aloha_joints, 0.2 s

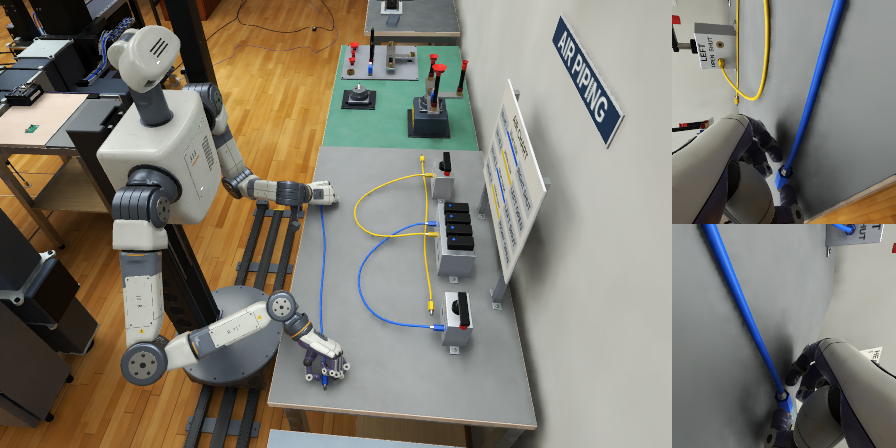R joints 2 47 -16 115 -4 -76 8, 494 -440 852, 6 -71 -71, 99 13 -5, 15, tips 17 26 106, 17 68 107, 6 44 74, -10 41 66, -21 39 60. L joints 4 6 -37 119 -50 -109 8, 408 198 851, -14 69 -71, -99 -14 5, 14, tips 17 -26 107, 17 -68 107, 7 -44 74, -10 -40 66, -22 -39 60. Torso joints 710. Base. Camera 599 -877 1895, -9 68 -73, 99 10 -4
[0.068, 0.105, -0.651, 2.074, -0.869, -1.902, 0.131, 0.15, 0.017, -0.026, 0.107, 0.017, -0.068, 0.107, 0.007, -0.044, 0.074, -0.010, -0.040, 0.066, -0.022, -0.039, 0.060, 0.033, 0.820, -0.281, 2.013, -0.062, -1.332, 0.135, 0.15, 0.017, 0.026, 0.106, 0.017, 0.068, 0.107, 0.006, 0.044, 0.074, -0.010, 0.041, 0.066, -0.021, 0.039, 0.060, 0.710, 0.000, 0.000, 0.000]

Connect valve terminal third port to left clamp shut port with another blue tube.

[0.067, 0.105, -0.650, 2.069, -0.865, -1.903, 0.129, 0.10, 0.017, -0.031, 0.107, 0.017, -0.064, 0.108, 0.007, -0.044, 0.074, -0.010, -0.040, 0.066, -0.021, -0.039, 0.060, 0.034, 0.819, -0.283, 2.009, -0.058, -1.332, 0.133, 0.10, 0.017, 0.030, 0.106, 0.017, 0.064, 0.107, 0.006, 0.044, 0.074, -0.010, 0.041, 0.065, -0.021, 0.039, 0.060, 0.709, 0.000, 0.000, 0.000]
